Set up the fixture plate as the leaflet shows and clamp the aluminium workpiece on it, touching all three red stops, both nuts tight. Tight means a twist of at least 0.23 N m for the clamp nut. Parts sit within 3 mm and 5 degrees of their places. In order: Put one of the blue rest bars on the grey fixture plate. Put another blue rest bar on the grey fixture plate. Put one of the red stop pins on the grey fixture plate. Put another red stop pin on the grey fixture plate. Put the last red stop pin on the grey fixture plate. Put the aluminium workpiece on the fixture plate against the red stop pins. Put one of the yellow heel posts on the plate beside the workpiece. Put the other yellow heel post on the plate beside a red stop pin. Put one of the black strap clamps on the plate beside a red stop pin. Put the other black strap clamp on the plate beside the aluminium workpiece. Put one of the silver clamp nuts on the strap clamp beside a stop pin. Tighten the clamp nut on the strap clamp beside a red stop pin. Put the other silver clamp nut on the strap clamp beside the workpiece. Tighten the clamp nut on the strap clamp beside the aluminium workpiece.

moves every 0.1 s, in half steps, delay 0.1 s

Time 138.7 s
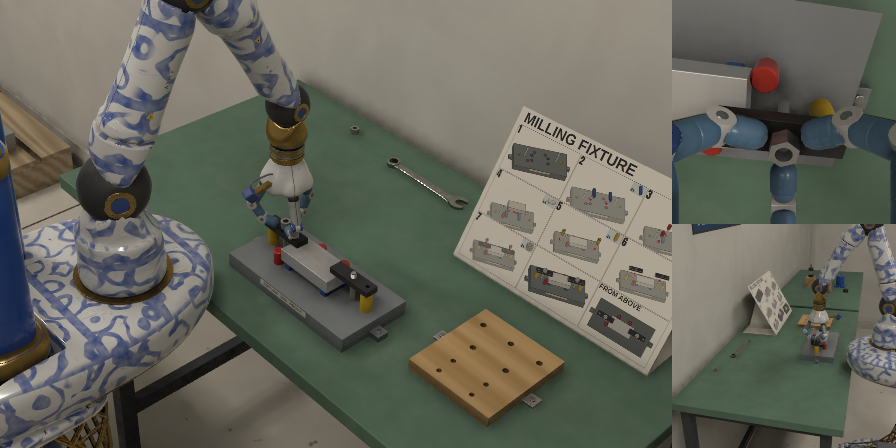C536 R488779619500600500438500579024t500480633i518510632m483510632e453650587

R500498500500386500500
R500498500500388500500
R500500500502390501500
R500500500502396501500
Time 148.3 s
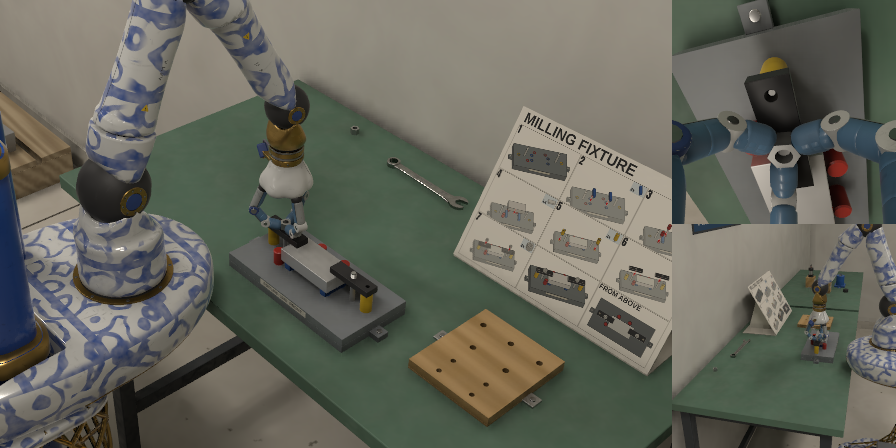C536 R488779619500600500594500467012t500486632i512507632m487507632e447650596

R500498500500616500500
R500498500500618500500
R500498500500620500500t500504498i494497496m506497496
R500498500500618500500
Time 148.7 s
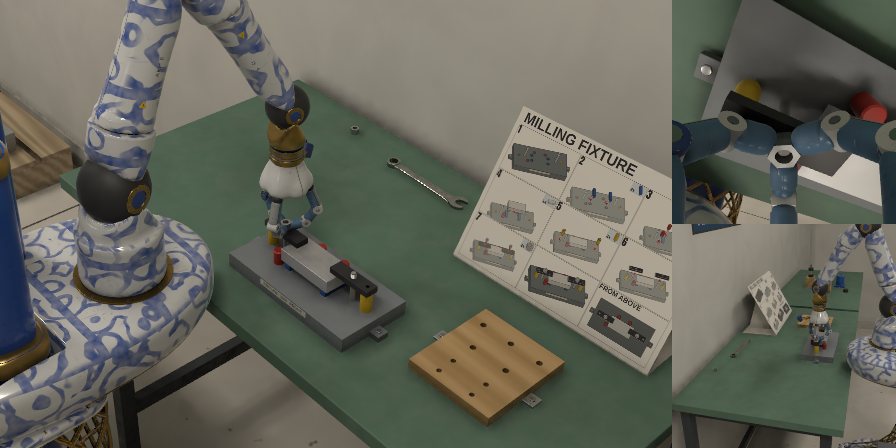C536 R488779619500600500544500410012t500486632i512507632m487507632e445650600

R500498500500616500500
R500500500500618500500t500503498
R500500500500610500500
R500498500500570500500i494498496m505497497
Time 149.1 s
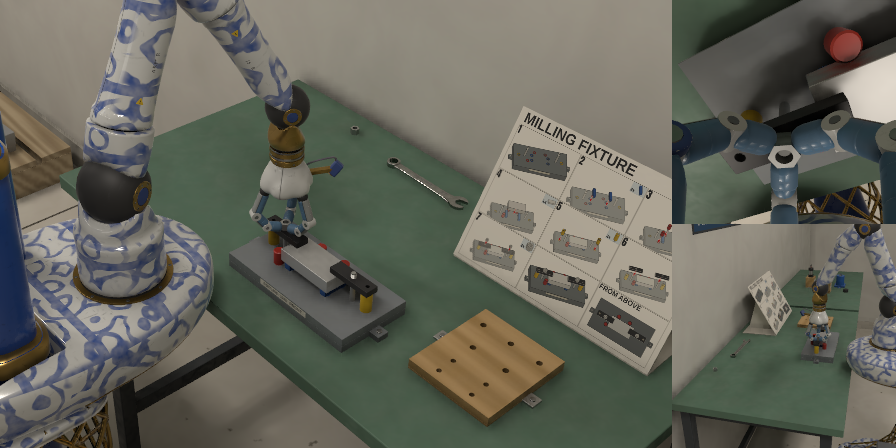C536 R488779619500600501455501411013t500486632i512507632m488508632e442651604

hold
Rt500502499i495498497m504497498
Rt500501499i496499498m503498498
Ri497499498m502498498
R500500500500496500500t500501499i499500499m501499499
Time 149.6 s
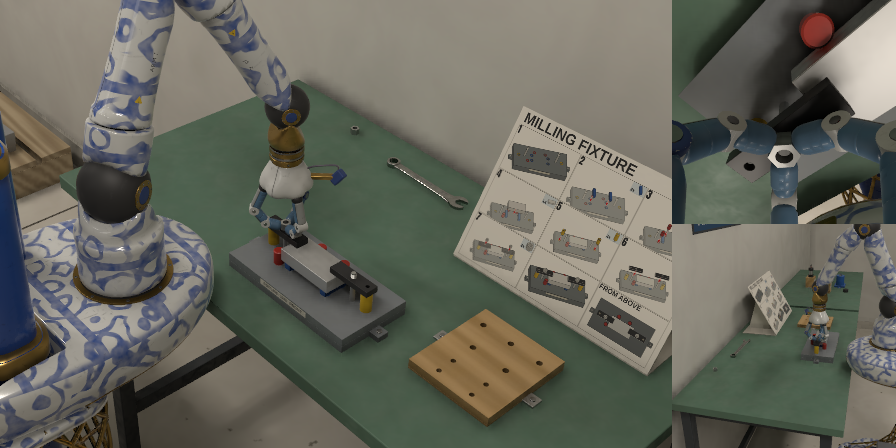C536 R488779619500600501451501413013t500485632i513507632m487508632e442651604

R500500500500488500500t500500499i500500499m500501500
R500498500500472500500t500499500i501500500m499501500
R500498500500452500500t500498500i502501500m499501500
R500500500500424500500t500497500i502501500m498501500
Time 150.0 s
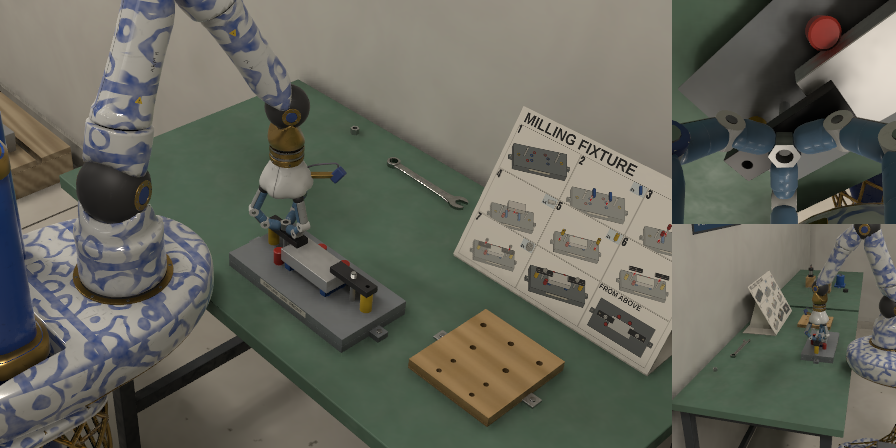C536 R488779619500600501465501406016t500484632i514508632m486508632e442651603

R500500500500400500500t500496500i503502500m497502500
R500498500500388500500
R500498500500386500500
R500500500500386500500
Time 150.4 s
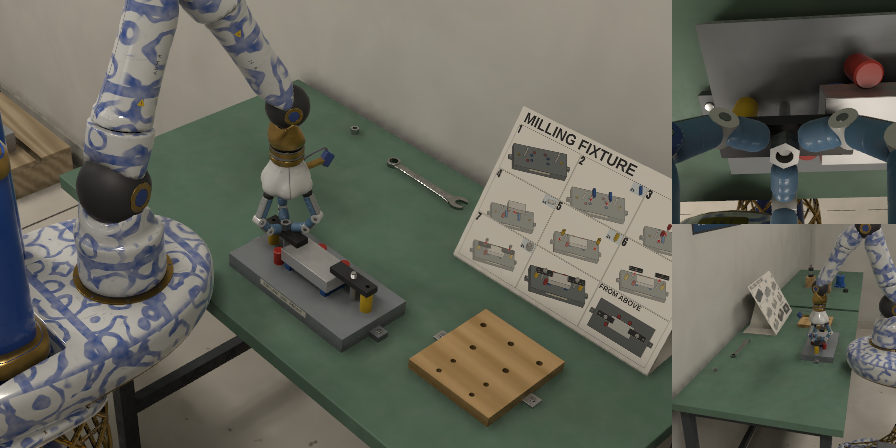C536 R488779619500600500548500412023t500480632i517510632m483510632e445650600

R500500500500388500500i501500500
R501500498500388500500
R501498498502386501500
R500498500502388501500m499500500
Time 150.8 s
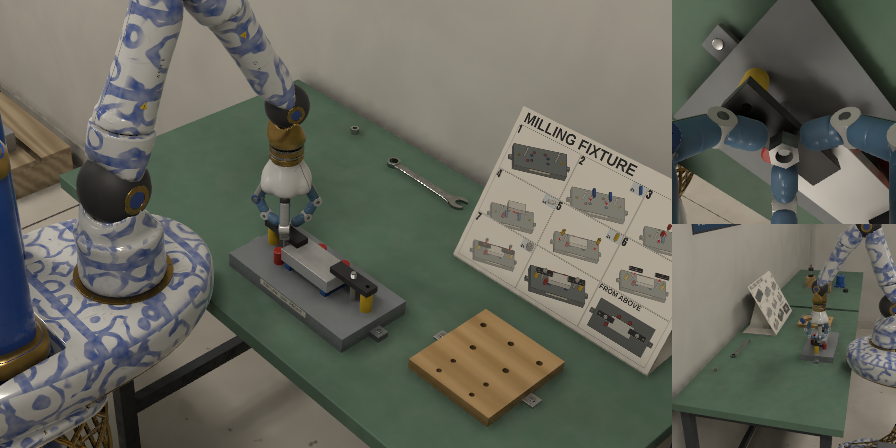C536 R488779619500600500595500469024t500480632i517510632m483510632e447650596

R500500500500388500500
R500500500500388500500
R500500500500388500500
R500500500500388500500
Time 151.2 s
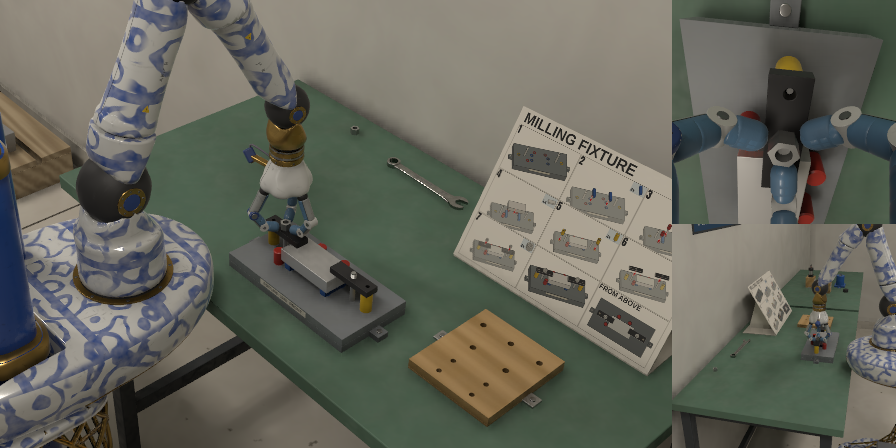C536 R488779619500600500581500559024t500480632i518510632m482510632e449650593

R500500500500386500500
R500498500500388500500t500499501
R500498500500388500500
R500500500500386500500
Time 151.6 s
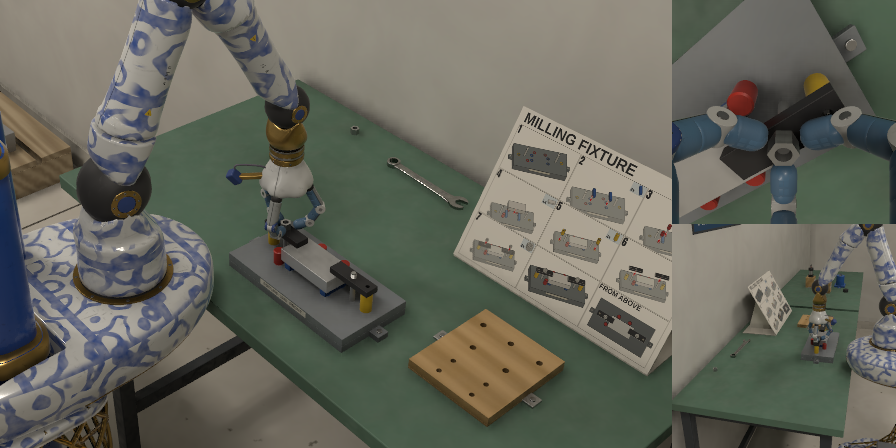C536 R488779619500600500509500600025t500479633i518510632m482510632e451650590

R500500500500386500500
R500500500500386500500
R500498500500388500500
R500498500500386500500
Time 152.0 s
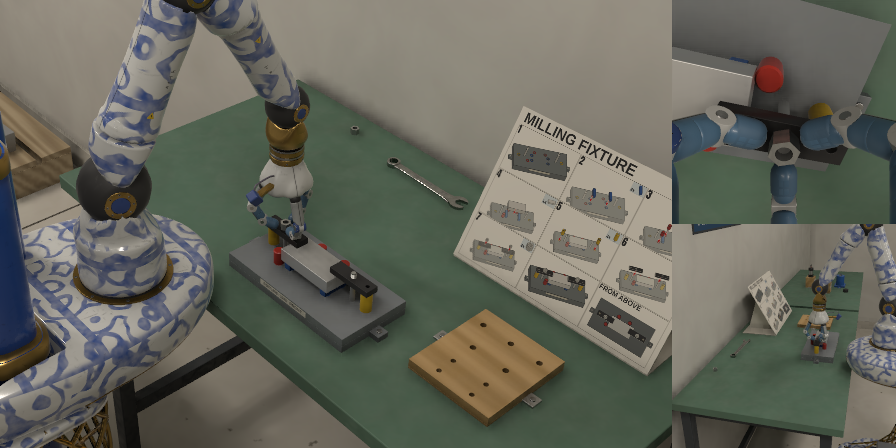C536 R488779619500600500430500571025t500479633i518510632m482510632e453650587

R500500500500388500500
R500500500500388500500
R500500500502396501500
R498500499502434501500
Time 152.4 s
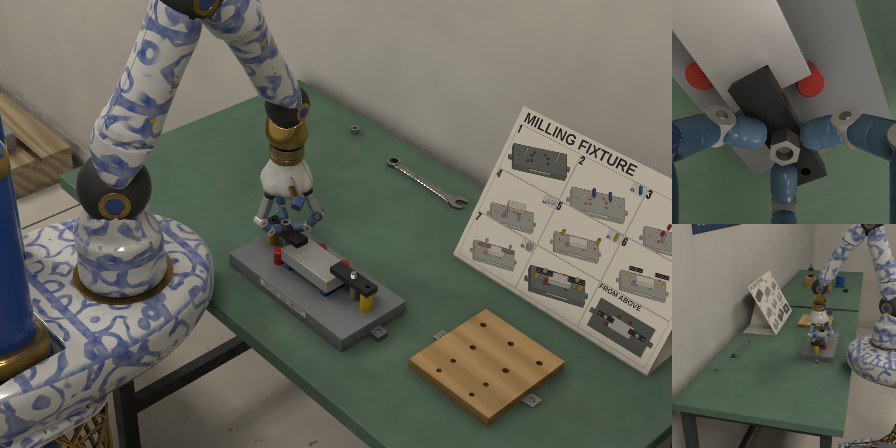C536 R488779619500600500400500497025t500479633i518510632m482510632e456651583

R500500500500476500500
R500498500
hold
Rt500503500i498499500m502499500
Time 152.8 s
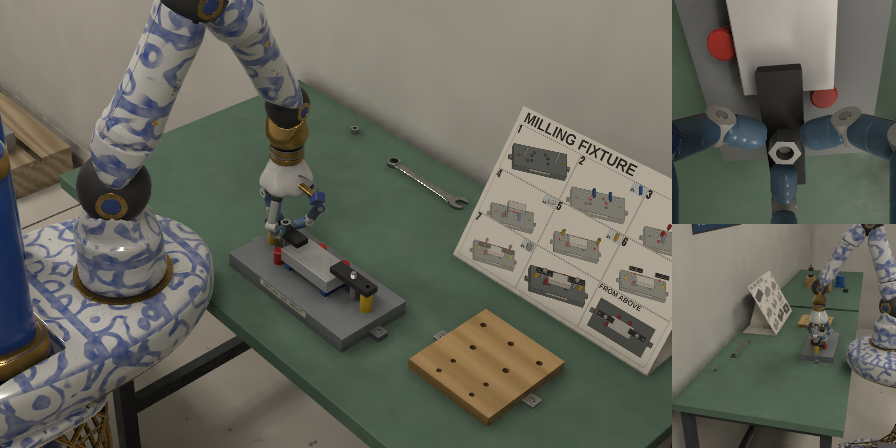C536 R488779619500600500401500486025t500479633i518510632m482510632e456651583

R500500500500504500500t500505500i496498500m504498500
R500500500500506500500t500505500
R500500500500506500500t500504500i496498500m504498500
R500500500500510500500t500501499i498499499m502499499
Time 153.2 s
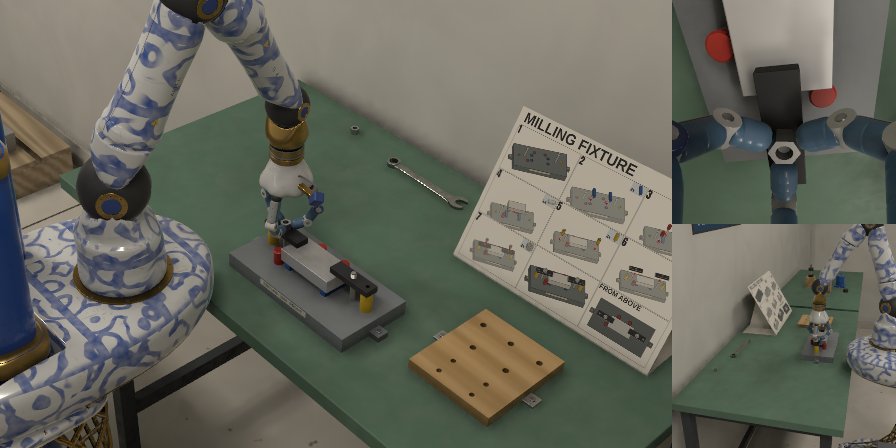C536 R488779619500600500401500490016t500484633i514508633m486508632e456651583

R500500500500550500500t500503498i495497497m505497497
R500500500500594500500m504498497
R500500500500614500500t500503498i495498497m504497497
R500500500500618500500t500503498i495498497m504497497
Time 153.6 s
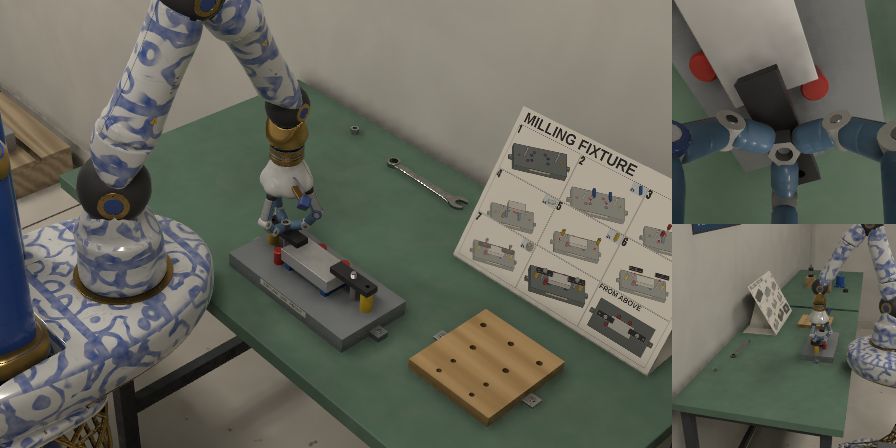C536 R488779619500600500407500536013t500485632i513507632m487508631e454650586

R500500500500618500500t500504497i494497496m505497496
R500500500500618500500i493497495m506496496
R500498500500616500500t500505497
R500498500499620502500
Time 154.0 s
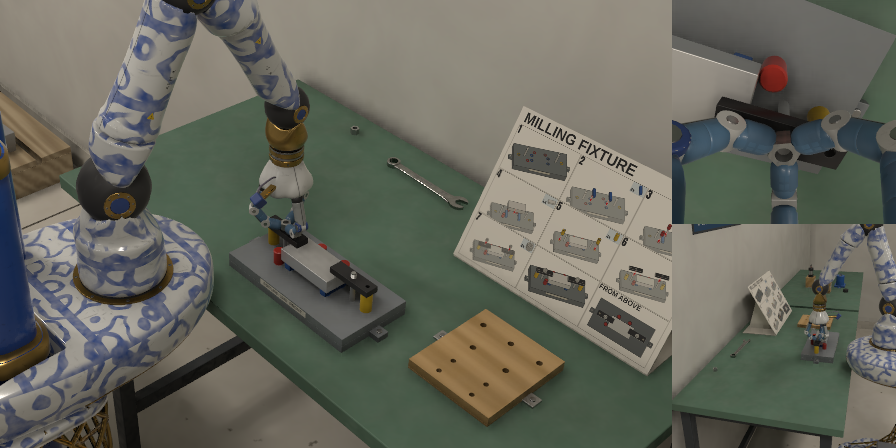C536 R488779619500600500469500595013t500485631i512507631m488507631e452650589

R499500502499618502500
R500500500500616500500i493496496
R500498500500618500500
R500498500500618500500
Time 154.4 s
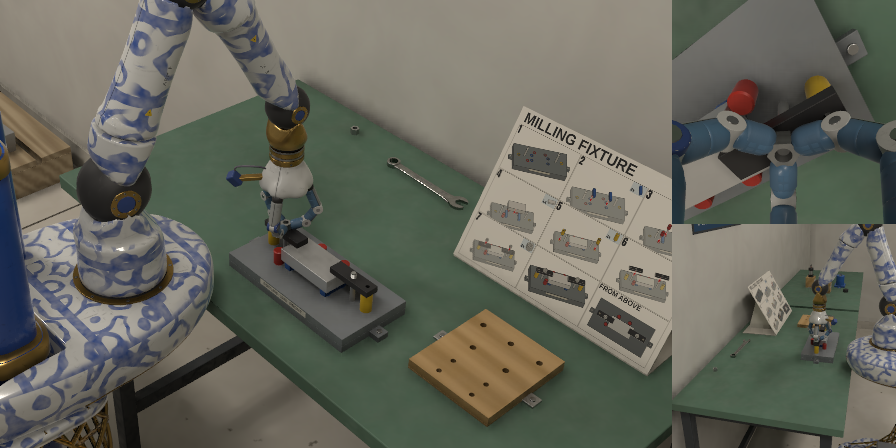C536 R488779619500600500563500578012t500486631i512507631m487507631e449650592

R500500500500618500500
R500500500500618500500
R500500500499620502500
R500500500499618502500
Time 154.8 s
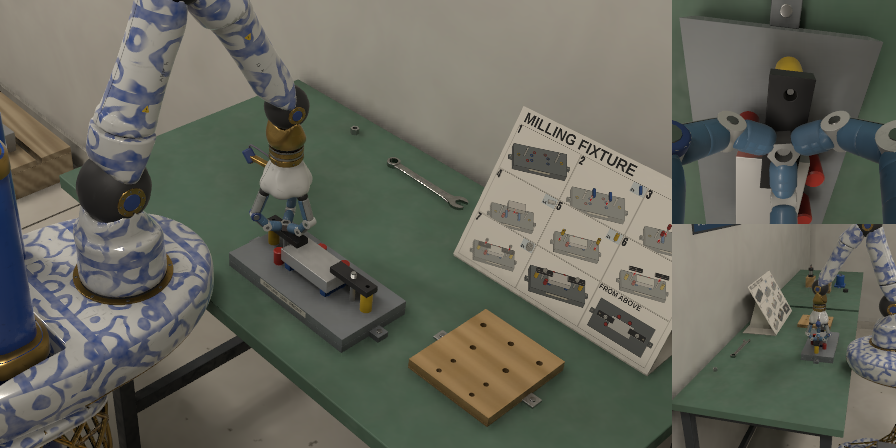C536 R488779619500600500600500500012t500486631i512507632m487507631e447650596

R500498500500618500500
R500498500500616500500
R500500500500618500500
R500500500498618499500
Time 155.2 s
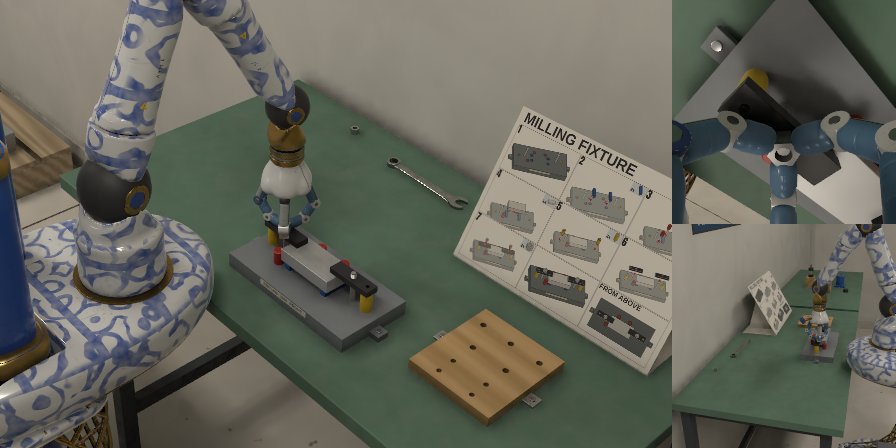C536 R488779619500600500571501430012t500486632i512507632m487507631e445650599

R500500500498620499500
R500500500500610500500
R500500500500566500500
R500498500500526500500
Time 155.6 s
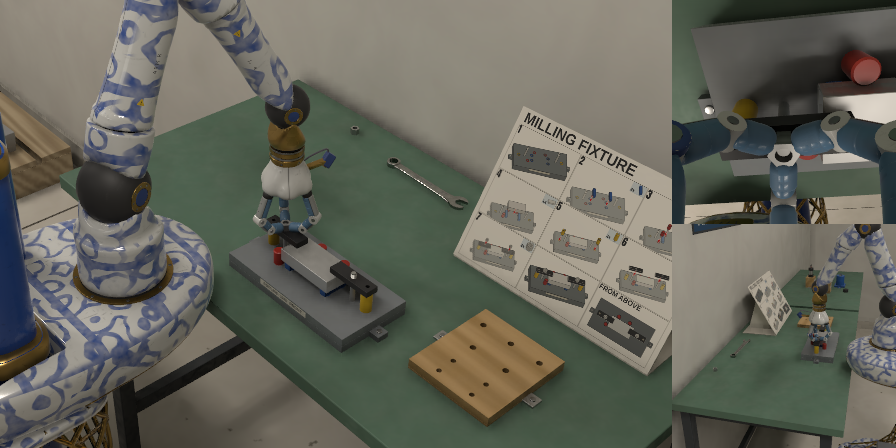C536 R488779619500600500495500400012t500486631i512507632m487507631e443651603

Rt500503498i495497496m505497496
Rt500502499i497498497m504498498
R500500500500498500500t500501499i497498498m503498498
R500500500500494500500t500501500i499499500m501499500
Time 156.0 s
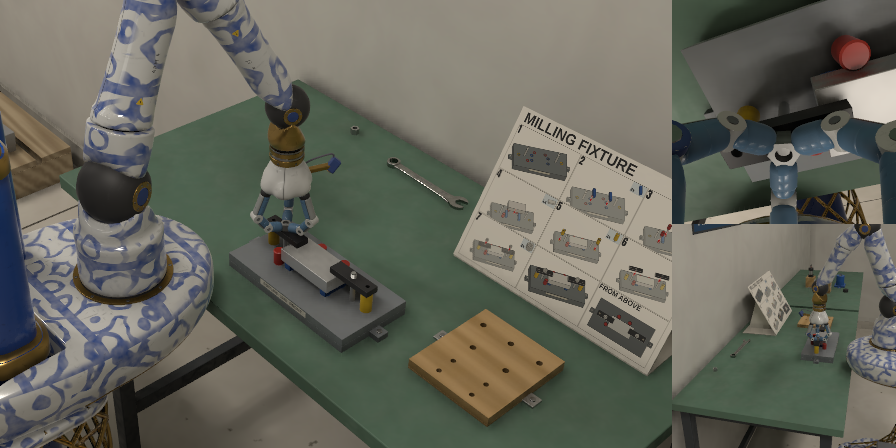C536 R488779619500600500493500400013t500485632i512507632m487507631e443651602

R500498500500488500500t500499500i500500501m499500500
R499500502500472500500i501501500m499501500
R499500502500452500500t500498499i502501499m498501499
R500500500500426500500t500498499i502501499m498502499
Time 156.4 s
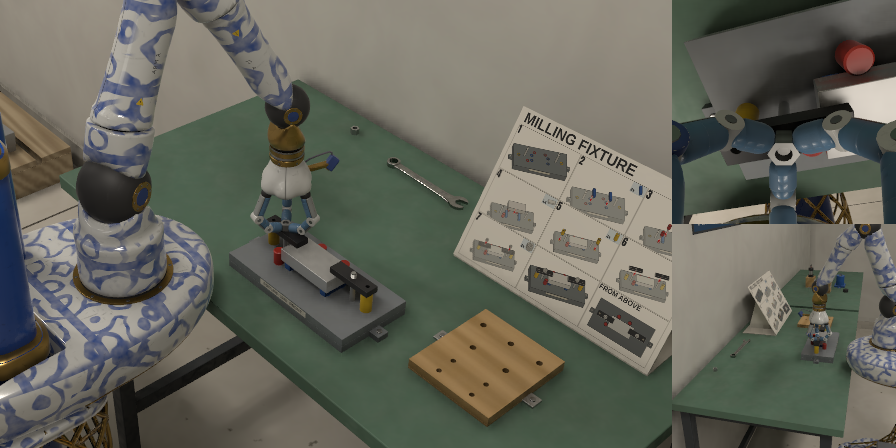C536 R488779619500600500514500401016t500484632i514509632m486508632e443651602

R500498500500406500500t500497500i503501500m497502500
R500498500500396500500
R500500500500396500500m499500500
R500500500500396500500t500499501m500500501
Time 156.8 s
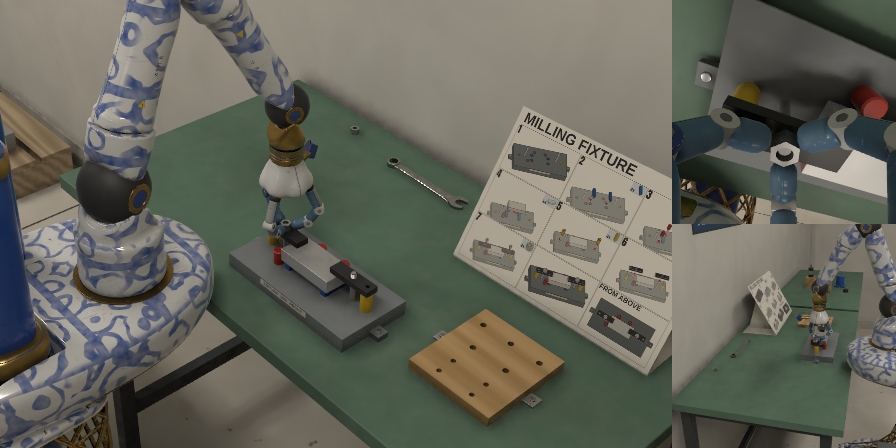C536 R488779619500600500578500437022t500481632i516510632m483509631e445650598

R500498500500396500500t500499501i501501500m500501501
R500498500502396501500m499501501
R500500500502394501500t500499500
R500500500500394500500
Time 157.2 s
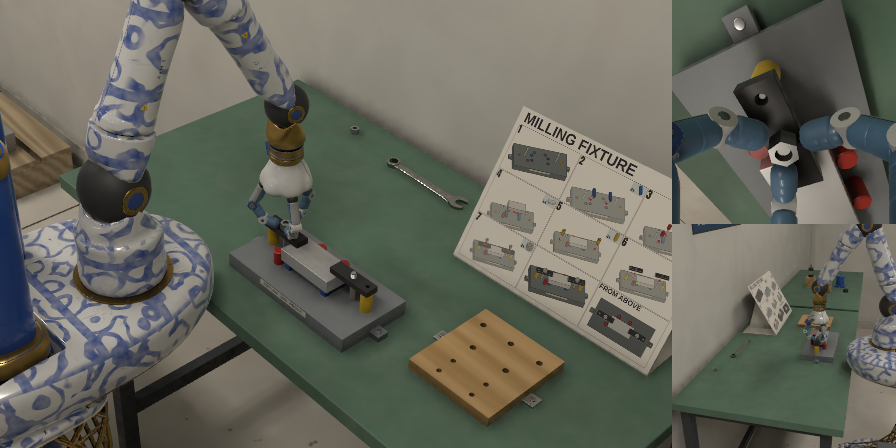C536 R488779619500600500599500511024t500480633i517510632m483510632e447650595

R500500500500404500500
R500498500500438500500
hold
R500500500
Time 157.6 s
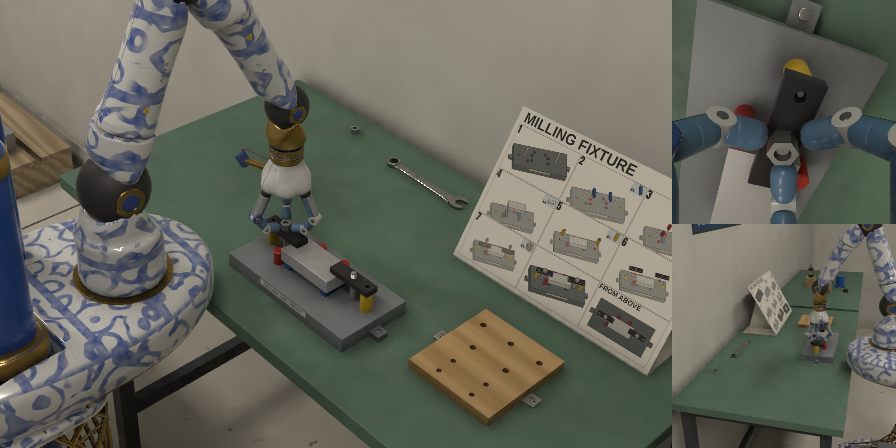C536 R488779619500600500584500555024t500480632i517510632m482510632e448650593

R500500500500500500500
R500500500
Rt500503500i498499500m502499500
Rt500505500i496497500m504498500
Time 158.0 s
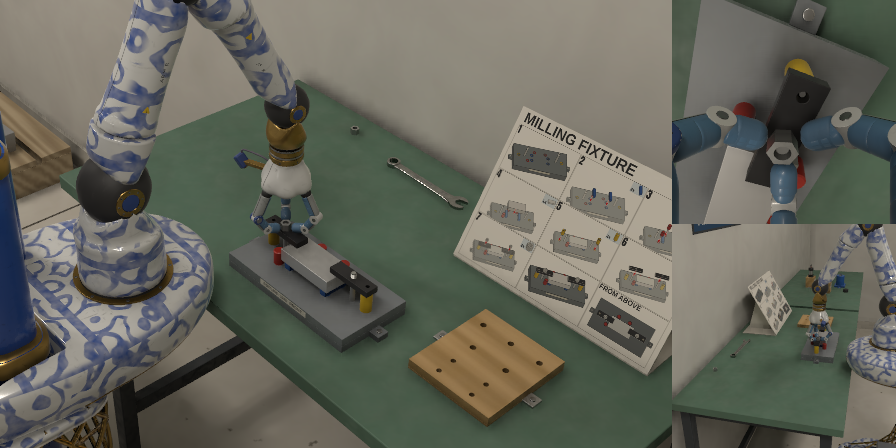C536 R488779619500600500584500555024t500480632i517510632m482510632e448650593

R501502498
Rt500504500i496497500m504498500
Rt500504500i496498500m504498500
Rt500499500i500500501m504498500
R502500501500506500500t500503498i495497497m505497497
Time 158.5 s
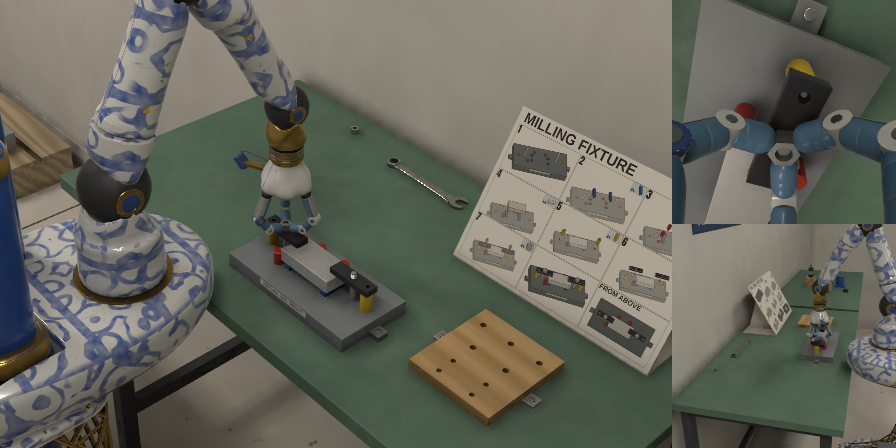C536 R488779619500600500584500555014t500485633i513508633m487508633e449650593

R502500501500534500500t500511492i485491488m514491488
R500500500500560500500t500515489i480489482m518489483
R500498500500560500500t500515489m518489483
R500498500500548500500t500517487i479488480m521488480
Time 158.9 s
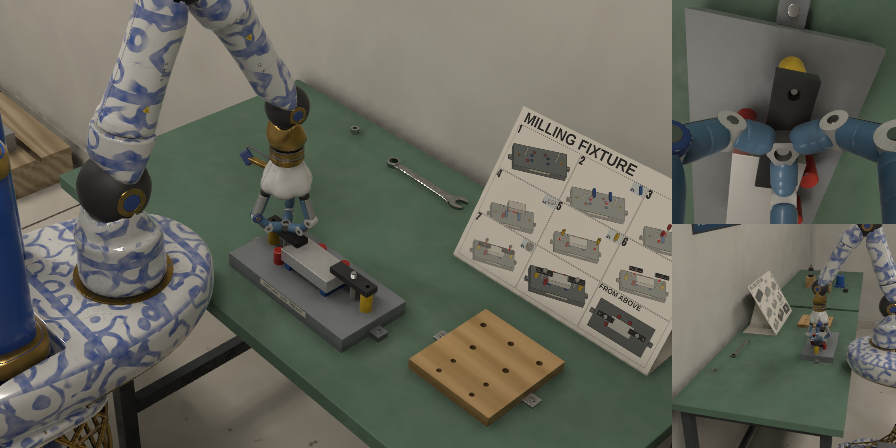C536 R488780619500600500597500524011t500486632i512506632m488507632e448650595

R500498500500542500500t500518486i477487477m523487478
R500498500500540500500t500515489i480489482m519489483
R500498500500538500500t500513491i482490485m517490485
R500498500500538500500t500513490i482490484
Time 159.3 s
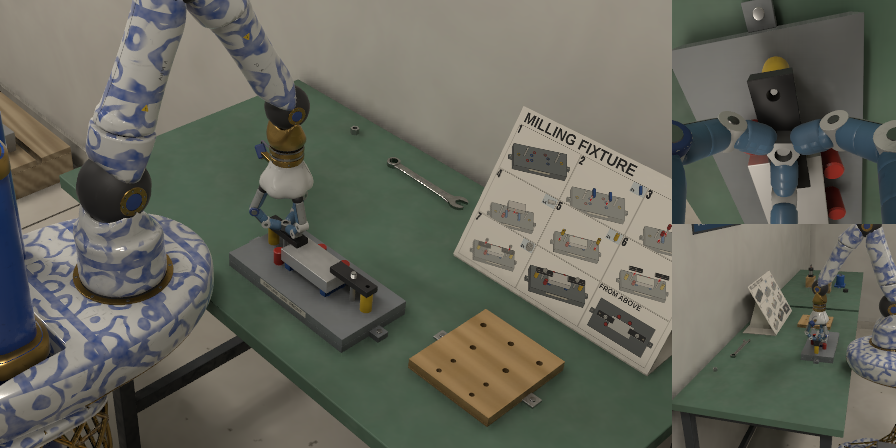C536 R488780619500600500600500497011t500486632i512506632m488507632e447650596

R500498500500540500500
R500498500500540500500
R500498500500540500500
R500498500500540500500t500515489i480489482m519488482
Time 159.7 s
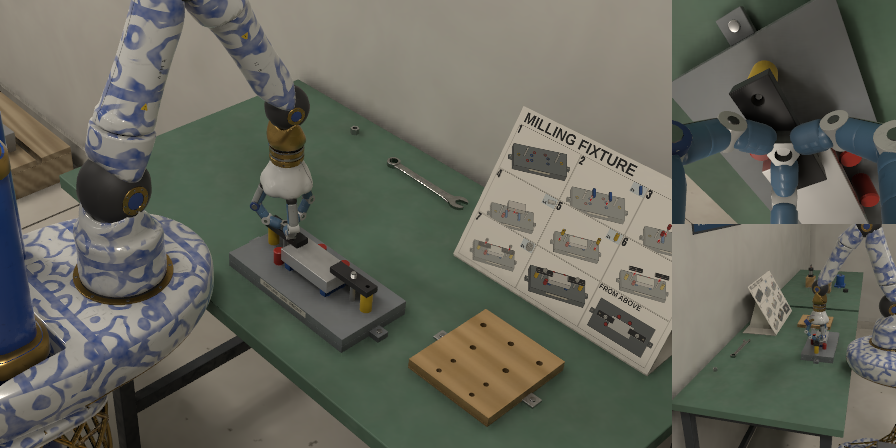C536 R488780619500600500595500468011t500486632i512506632m488507632e446650597

R500498500500540500500t500517487i477487479m521487479
R500498500500540500500t500519485i475486475m523486476
R500498500500540500500m523485476
R500498500500538500500
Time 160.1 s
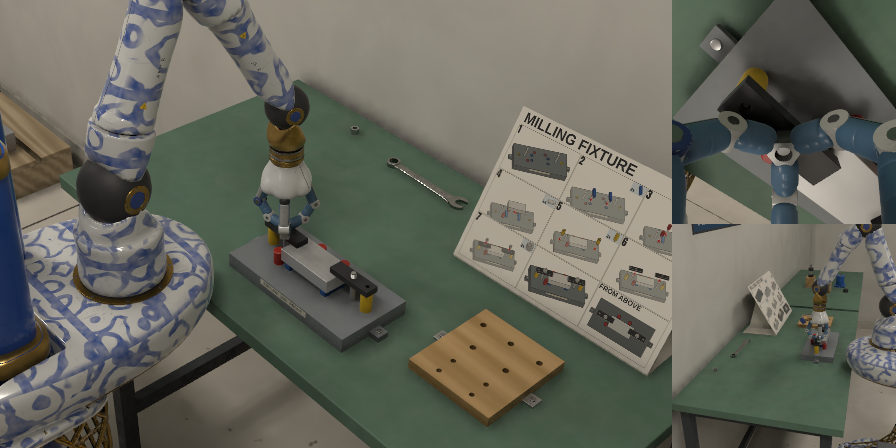C536 R488780619500600500579500439011t500486632i512506632m488507632e446650598

R500498500500530500500
R502498501500520500500
R500500500500492500500
hold
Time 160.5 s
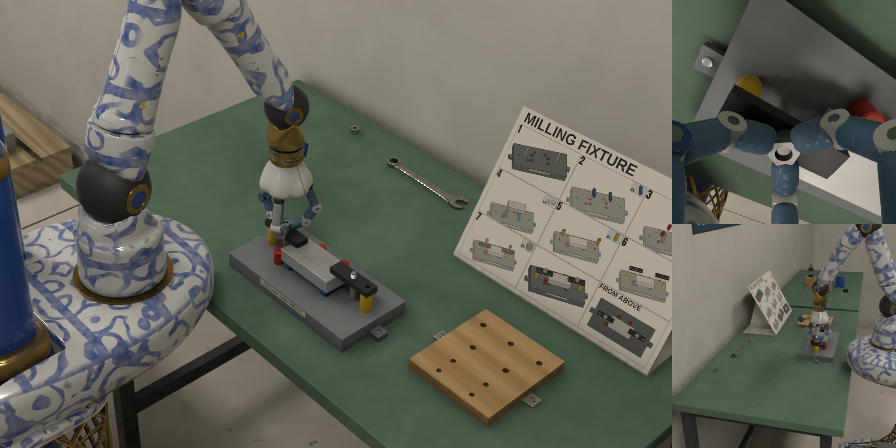C536 R488779619500600500570500429012t500486632i513506632m489507632e445650599

hold
hold
hold
R500500500500508500500
R500500500500516500500
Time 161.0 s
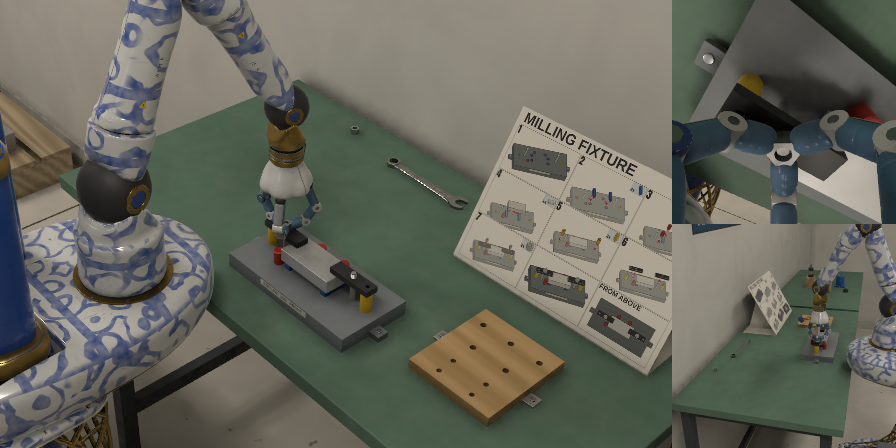C536 R488780619501600500573500432011t500486632i512506632m488507632e445650599

R500500500500520500500
R500500500500520500500
R500500500500520500500
R500500500500520500500
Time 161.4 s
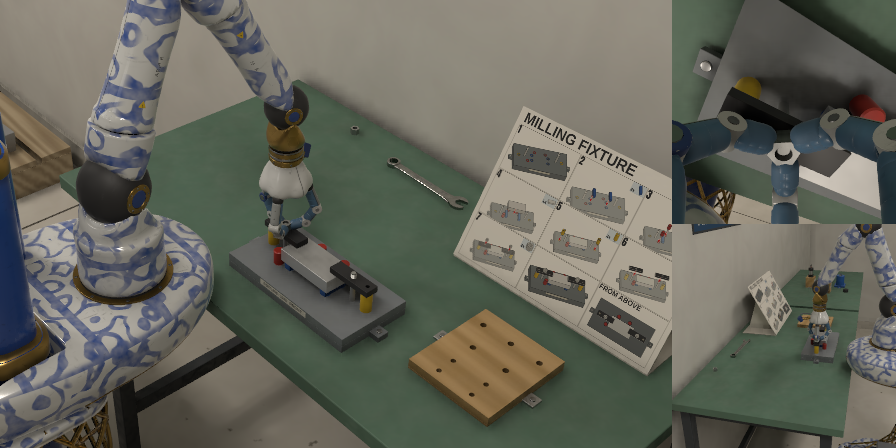C536 R488779619501600500563500422012t500486632i513506632m489508632e445650599

hold
hold
hold
R502500501499494502500t500510493i485493489m512491490
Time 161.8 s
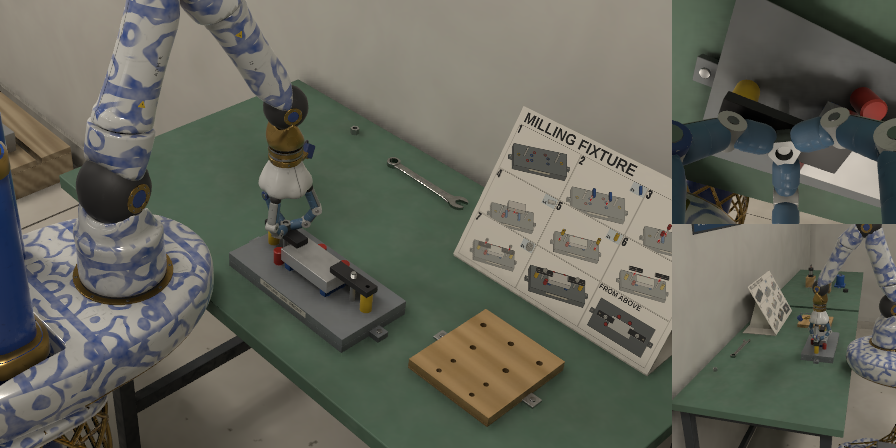C536 R488779619501600500559500419012t500486632i513506632m489508632e445650599

R502500501499486502500t500501500i499500500m501500500
R500498500500482500500t500499500i501500500m500501500
R500498500500482500500t500498500i502501500m499501500
R500500500500488500500t500498500i502501500m498501500
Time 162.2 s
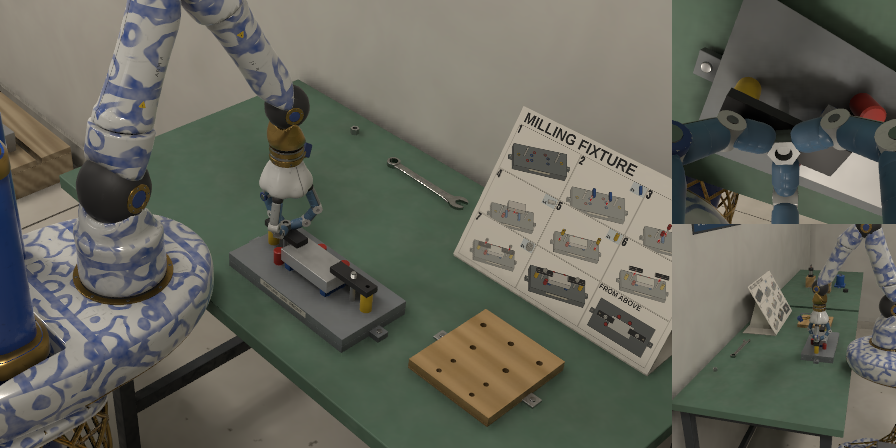C536 R488779619500600500569500428015t500484633i514507633m488509633e445650599

Rt500497499i502501499m498501499
Rt500494500i505503500m494503500
Rt500495500i504503500
hold
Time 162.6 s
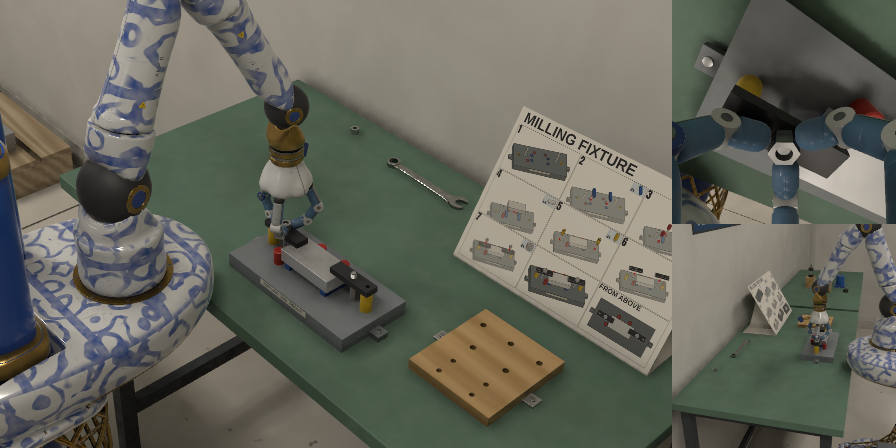C536 R488779619500600500570500429023t500480632i517509632m484510632e445650599

R502494501i501502500
R504476508500492500500t500494500i505504500m494503500
R508458522500480500500t500492500i507504500m493503500
R516466554500450500500t500494500
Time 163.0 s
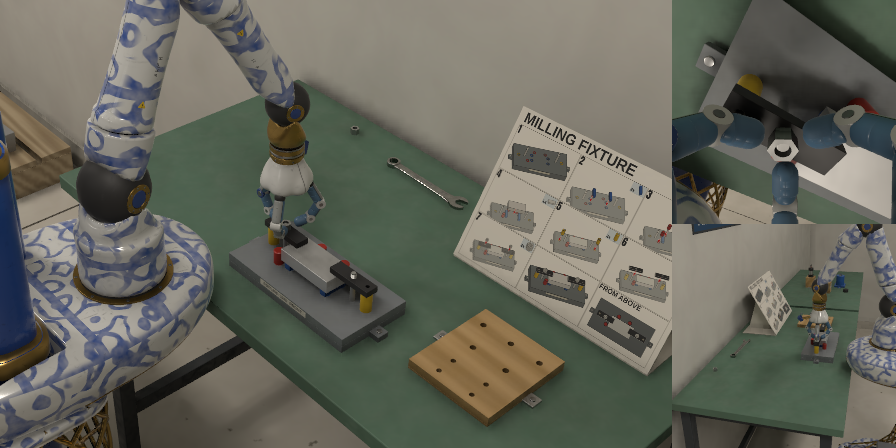C536 R489775621501600500575500434036t500473633i522513633m478513633e443649596

R527482585500418500500t500497500i503502500
R532496595500402500500
R528500587500402500500
R526500580502400501500
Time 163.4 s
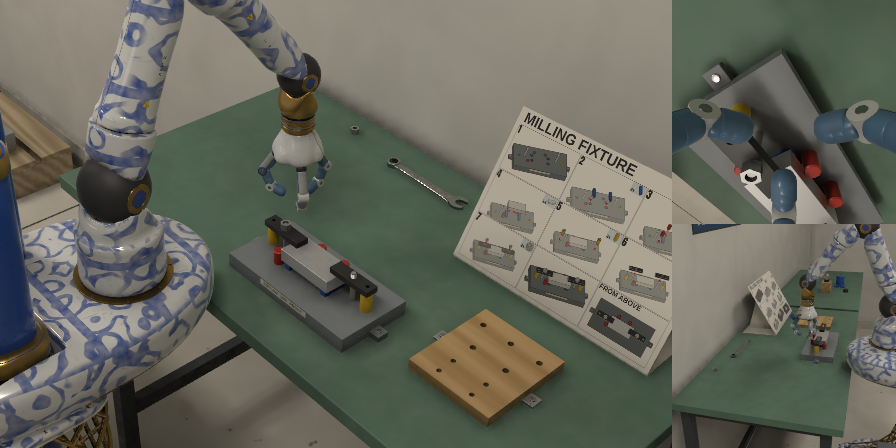C536 R495772639500600499600500495043t500470633i525515633m475515633e448653604

R527502578502398501500
R525504576502398501500
R523504575502402501500
R524504573503402499500
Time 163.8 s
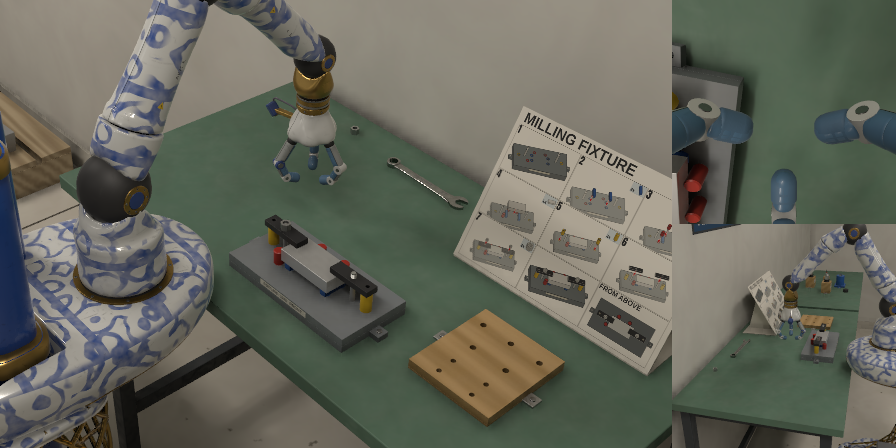C536 R500773656500600499576501565043t500470633i525515633m475515633e457659610

R526506574503400499500
R524510573502402501500
R525512578502400501500
R526516580503400499500
